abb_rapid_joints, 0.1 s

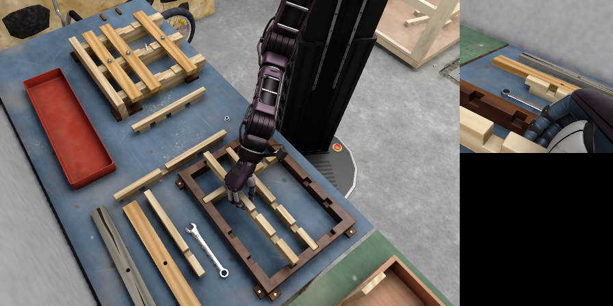R joints -3 13 17 87 0 -43 54, 459 -367 75, 39 18 -90, 53 -84 6, 13, tips 13 25 104, 20 51 105, 5 51 106, -9 36 47, -18 35 43. Torso joints 831. Base. Camera 827 -447 875, -55 5 -84, 9 100 1
MoveAbsJ [-2.6,13.0,16.9,86.8,-0.3,-43.0,54.4], vmax, fine, tool0;
g_MoveTo 13.4;
Set_thumb [12.7,25.0,104.3];
Set_index [20.0,51.4,105.0];
Set_middle [4.8,50.6,105.7];
Set_ring [-8.8,35.6,47.3];
Set_little [-18.3,35.0,42.9];
Set_torso [831.1];
Set_base [0.0,0.0,0.0];

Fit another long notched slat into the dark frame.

MoveAbsJ [-2.6,12.8,17.1,86.3,-0.5,-42.3,54.5], vmax, fine, tool0;
g_MoveTo 0.0;
Set_thumb [13.7,38.9,100.1];
Set_index [19.2,45.8,103.3];
Set_middle [4.6,43.0,102.5];
Set_ring [-9.0,35.9,47.2];
Set_little [-17.9,34.2,43.5];
Set_base [-0.1,0.1,0.0];
